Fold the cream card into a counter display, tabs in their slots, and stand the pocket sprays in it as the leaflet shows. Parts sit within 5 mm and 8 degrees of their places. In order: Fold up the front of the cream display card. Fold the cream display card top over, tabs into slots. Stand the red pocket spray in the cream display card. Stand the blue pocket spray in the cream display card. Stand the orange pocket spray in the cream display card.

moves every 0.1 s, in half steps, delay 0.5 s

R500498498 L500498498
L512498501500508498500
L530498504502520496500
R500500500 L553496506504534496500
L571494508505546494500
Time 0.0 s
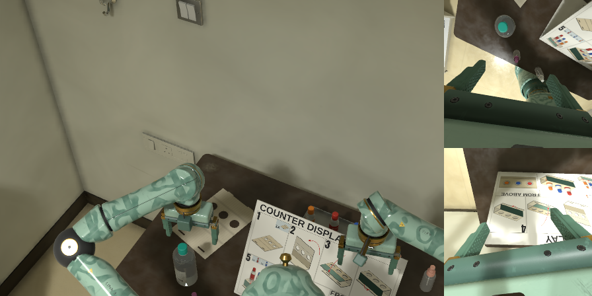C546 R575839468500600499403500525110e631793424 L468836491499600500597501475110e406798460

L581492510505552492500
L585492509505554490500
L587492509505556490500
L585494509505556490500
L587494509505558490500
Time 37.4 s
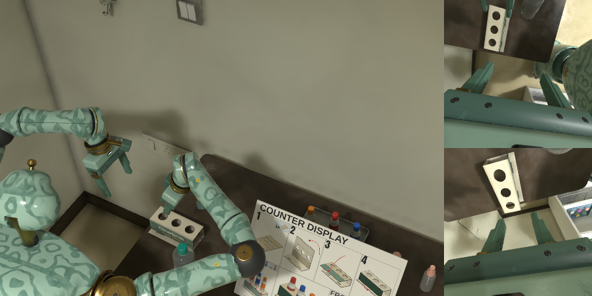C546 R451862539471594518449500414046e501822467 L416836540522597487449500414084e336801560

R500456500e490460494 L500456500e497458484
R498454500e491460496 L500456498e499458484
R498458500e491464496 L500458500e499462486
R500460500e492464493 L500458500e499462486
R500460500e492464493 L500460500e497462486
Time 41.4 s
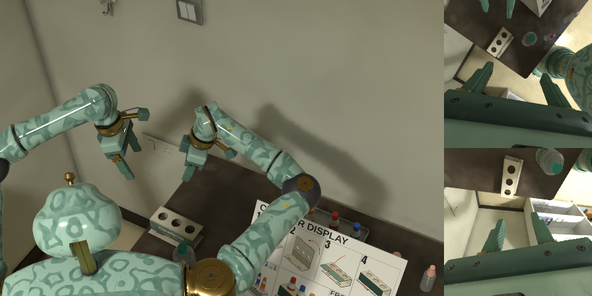C546 R465829540465594503493500400046e537793494 L433802525525597498493500400084e357770495

hold
hold
R527510508501496498500
R553522518502492494500
R572530524500490492500
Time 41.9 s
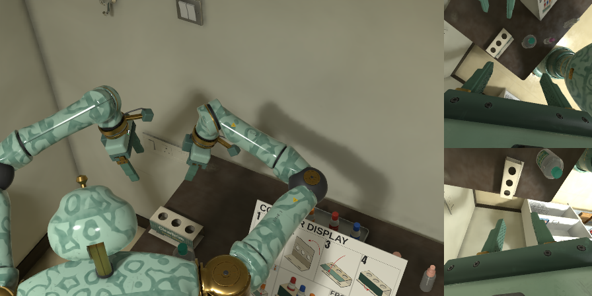C546 R465829540466594501497500400046e539793496 L434803525525597499497500400084e359770493

R586534528500488492500
R593536530502486492500
R593536530503486490500
R593538530501488490500
R593538526501488490500
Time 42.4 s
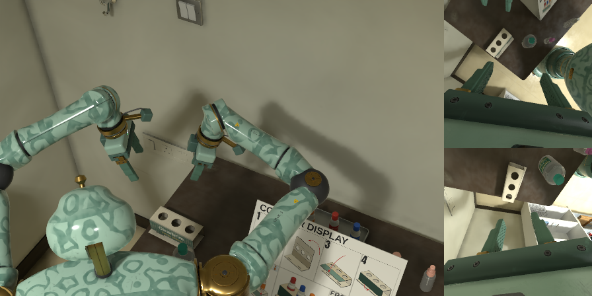C546 R475833544469595500502500400046e542794493 L434803525525597499497500400084e359770493

R594538522503486490500
R594536515503486490500
R596538508503486489500
R596538501503486489500
R595538495503486490500
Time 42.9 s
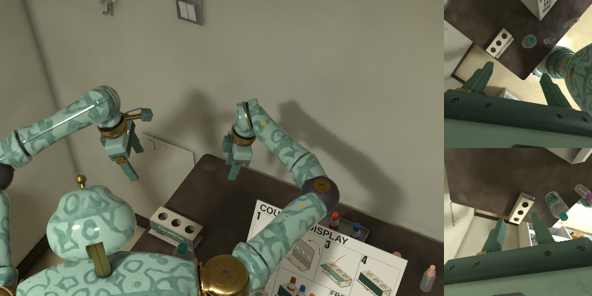C546 R502844551476597497515500401046e547795489 L434803525525597499497500400084e359770493

R595538489505486491500
R596538481505488489500
R594536478503488490500
R593536474503486490500
R592536471505486491500
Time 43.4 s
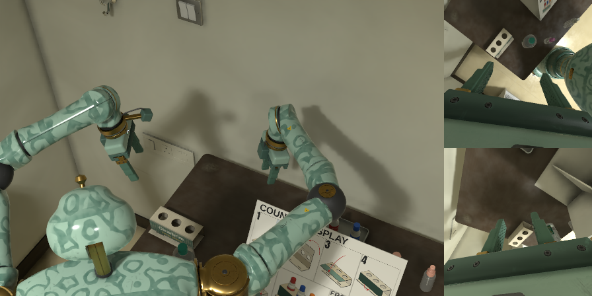C546 R525854553485599496527500404046e551798485 L434803525525597499497500400084e359770493

R592536471505488491500
R590534472503488490500
R573528478502490492500
R553520484502492494500
R528510490
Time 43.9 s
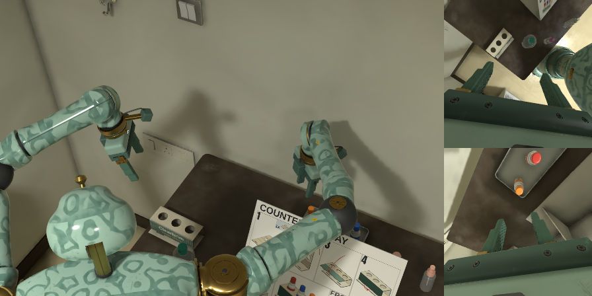C546 R554865546494600498541501409046e558801476 L434803525525597499497500400084e359770493

R507502496
R500498500502500499500
R498498499
hold
hold
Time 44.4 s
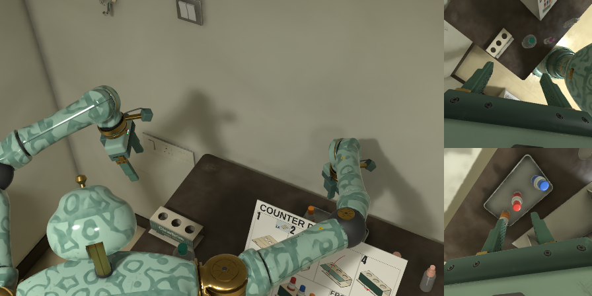C546 R572872540500600499549500413046e560803471 L434803525525597499497500400084e359770493

hold
hold
R500500500
R499500502
hold
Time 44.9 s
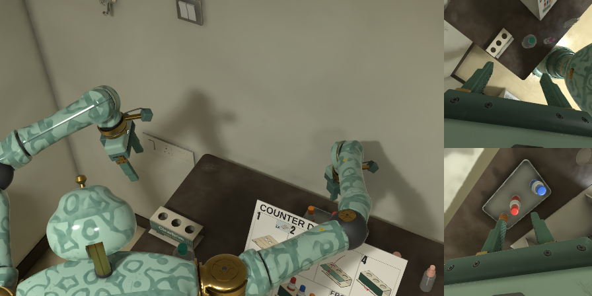C546 R572872540500600500549500413046e560803471 L434803525525597499497500400084e359770493

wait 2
R495522503
R490548505
R493558504
R495558503
R498550501500500500500e489514517
R500538500
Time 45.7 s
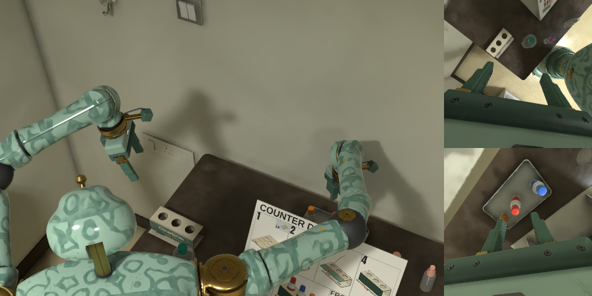C546 R571876541500600500549500413046e560803472 L434802524525597499497500400084e359770493

R500520500
R501506498
hold
hold
R500498500500500500463
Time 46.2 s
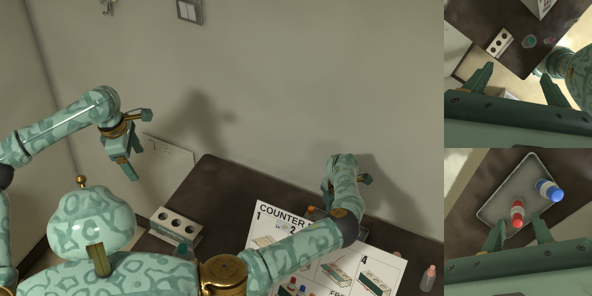C546 R570889542500600500549500413046e557808476 L434803525525597499497500400084e359770493

hold
hold
R499500498
hold
hold
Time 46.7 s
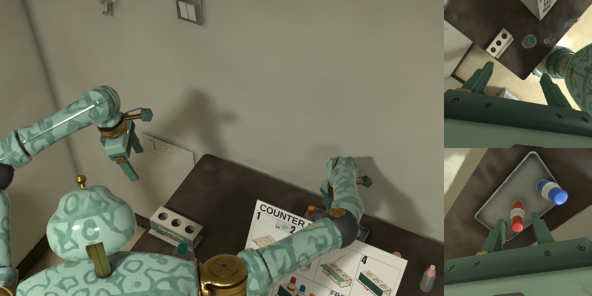C546 R570890542500600500549500413037e557809476 L434803525525597499497500400084e359770493

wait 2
R501470498
R501440498
R500422500
R498416499
R496412499
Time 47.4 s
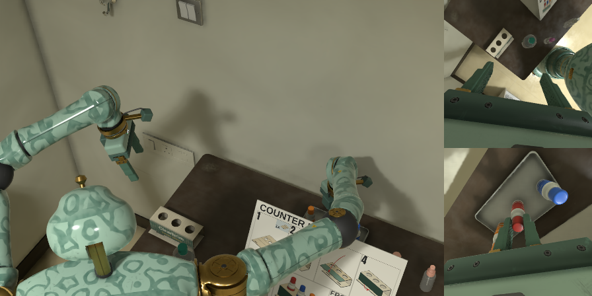C546 R570890542500600500549500413020e557808476 L434803525525597499497500400084e359770493

R488412498
R464420502500496500500
R438430504500494500500
R417448506498492499500
R404466507498490499500
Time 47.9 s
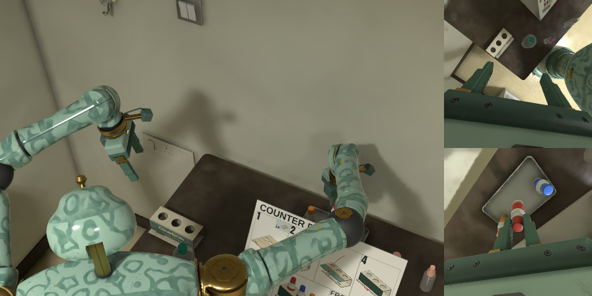C546 R570872542500600500549500413020e560801471 L434803525525597499497500400084e359770493

R397482509499490502500
R395494508499492502500
R396500506499492502500e480492532
R395500508499492502500
R393498508500492500500
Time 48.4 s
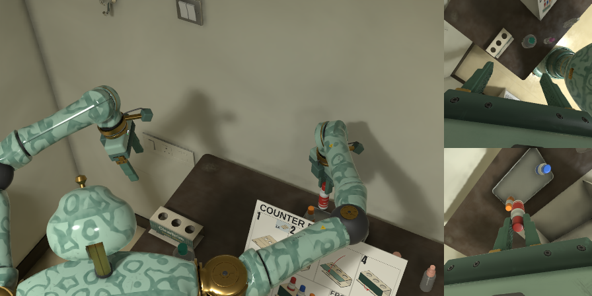C546 R552853544501600500554500416020e560797472 L434803525525597499497500400084e359770493

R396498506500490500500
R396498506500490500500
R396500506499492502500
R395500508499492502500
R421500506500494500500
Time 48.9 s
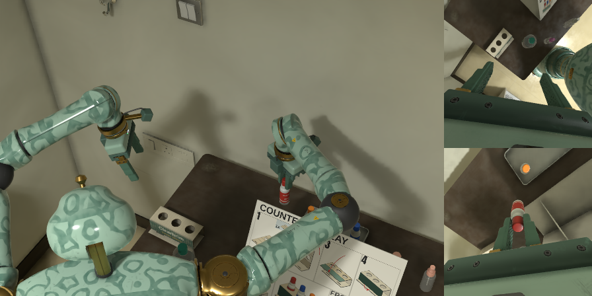C546 R526853546500600500560500420020e553795481 L434802525525597499497500400084e359770493

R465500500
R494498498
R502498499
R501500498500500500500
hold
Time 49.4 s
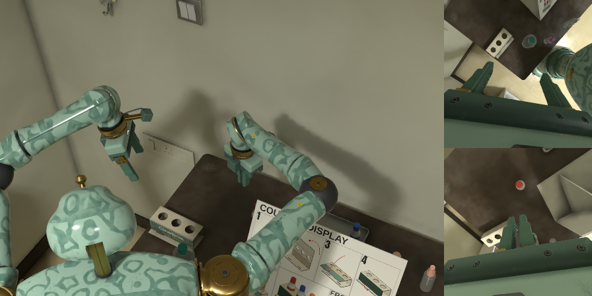C546 R496853549501600499566499425008e542795494 L434803525525597499497500400084e359770493

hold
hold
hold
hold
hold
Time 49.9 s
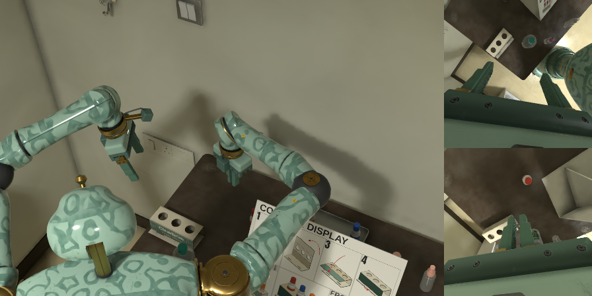C546 R496853549501600500566499425008e541795494 L434803525525597499497500400084e359770493

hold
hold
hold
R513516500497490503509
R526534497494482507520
